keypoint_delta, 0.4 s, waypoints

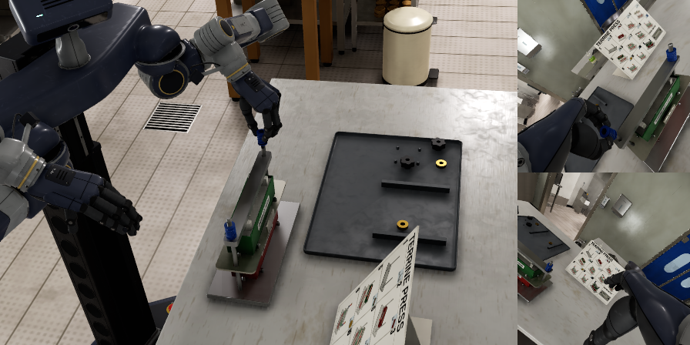R -332 760 813, 20 98 -2, 97 -20 -13, 96, tips 15 -12 123, 21 106 124, 4 106 125, -13 107 122, -28 104 102. L -81 908 1231, 1 100 -1, -79 1 61, 13, tips 15 -33 124, 24 -62 125, 6 -60 125, -10 -43 56, -22 -42 51. Base. Camera 1151, -6 64 77, 100 10 0

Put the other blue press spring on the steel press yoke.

R500500500 L500532501511501491490501507t501487496i499506498m500506497r500500500l501501501 B500500500
